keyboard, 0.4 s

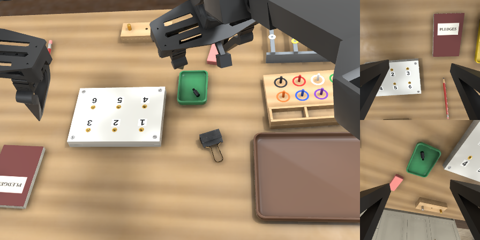R -20 478 458, -17 93 33, -92 -3 -39, 64. L -256 422 336, 0 100 0, -98 0 20, 66. Camera 592, -9 81 58, 99 11 0

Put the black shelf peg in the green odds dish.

R> d1 r1 s2 z2
